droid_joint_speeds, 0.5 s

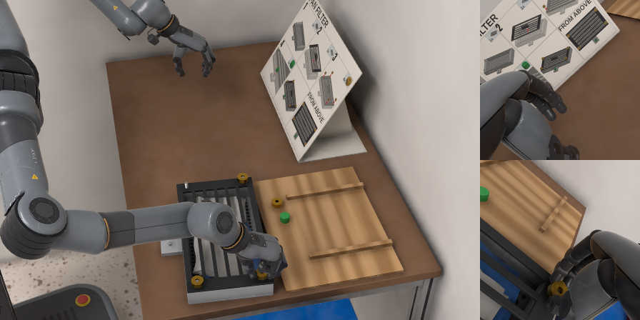R joints -24 77 -9 108 39 -34 48, 458 -514 68, 0 1 -100, 97 -23 0, 16, tips 15 30 123, 25 61 124, 6 64 125, -14 43 56. L joints 66 68 -87 118 40 -47 67, 572 129 156, -1 2 -100, -95 33 2, 46, tips 17 -16 124, 26 -78 125, 6 -78 125, -15 -78 121. Torso joints 759. Base. Camera -22 -1447 1307, 32 68 -66, 90 -43 -1

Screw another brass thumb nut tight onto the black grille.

[0.54, -0.71, -0.12, -0.08, -0.77, -1.66, 1.53, 0.99, 0.002, -0.002, 0.000, 0.000, 0.000, 0.000, 0.000, -0.002, -0.001, 0.000, 0.000, 0.000, 0.00, 0.01, 0.00, 0.01, 0.00, 0.00, 0.00, 0.52, 0.000, 0.000, 0.000, 0.000, 0.000, 0.000, 0.000, 0.000, 0.000, 0.000, 0.000, 0.000, -0.002, 0.000, 0.000, 0.000]
